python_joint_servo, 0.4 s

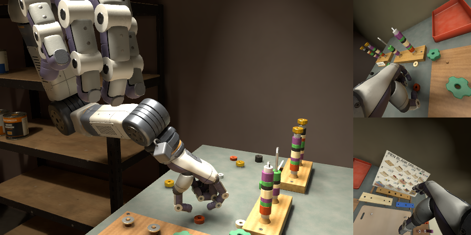R joints 79 6 -67 80 -140 94 -118, 633 53 356, 0 0 -100, 100 0 0, 96, tips 15 -12 123, 21 106 124, 4 106 125, -13 107 122, -28 104 102. L joints -5 16 2 105 -15 -80 58, 453 391 21, 0 0 -100, -56 -83 0, 18, tips 17 -24 106, 17 -69 107, 6 -44 74, -10 -40 66, -21 -39 59. Torso joints 855. Camera 870 -72 387, -70 67 -25, 69 72 0
right.servo_j([1.378, 0.097, -1.162, 1.400, -2.442, 1.641, -2.054])
right.gripper.move(0.096)
right.move_thumb(0.015, -0.012, 0.123)
right.move_index(0.021, 0.106, 0.124)
right.move_middle(0.004, 0.106, 0.125)
right.move_ring(-0.013, 0.107, 0.122)
right.move_little(-0.028, 0.104, 0.102)
left.servo_j([-0.080, 0.280, 0.035, 1.829, -0.256, -1.400, 1.014])
left.gripper.move(0.018)
left.move_thumb(0.017, -0.024, 0.106)
left.move_index(0.017, -0.069, 0.107)
left.move_middle(0.006, -0.044, 0.074)
left.move_ring(-0.010, -0.040, 0.066)
left.move_little(-0.021, -0.039, 0.059)
torso.move(0.855)

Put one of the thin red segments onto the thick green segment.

left.servo_j([-0.083, 0.271, 0.030, 1.783, -0.269, -1.352, 1.031])
left.move_middle(0.006, -0.043, 0.075)
left.move_little(-0.021, -0.039, 0.058)
